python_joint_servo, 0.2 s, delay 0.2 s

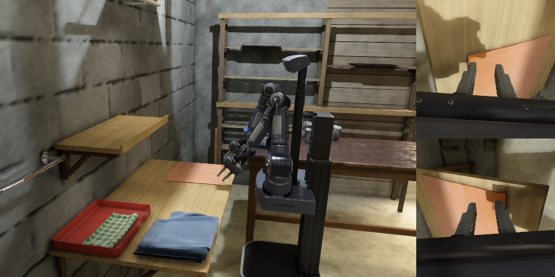R joints -48 17 -59 149 -9 -21 -93, 374 -228 52, 64 2 -77, -77 -2 -64, 28. L joints -86 46 -59 143 0 -13 -55, 374 79 50, 64 -3 -77, 77 -3 64, 28. Torso joints 418. Base. Camera 172 1816 770, 15 -95 -27, -99 -17 2
right.servo_j([-0.843, 0.299, -1.029, 2.597, -0.152, -0.358, -1.630])
right.gripper.move(0.028)
left.servo_j([-1.500, 0.807, -1.029, 2.495, -0.002, -0.229, -0.963])
left.gripper.move(0.028)
torso.move(0.418)
base.move(0.000, 0.000, 0.000)

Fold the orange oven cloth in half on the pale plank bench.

right.servo_j([-1.135, 0.218, -1.286, 2.599, -0.016, -0.255, -1.772])
left.servo_j([-1.597, 0.754, -1.111, 2.498, -0.004, -0.145, -0.982])
left.gripper.move(0.031)
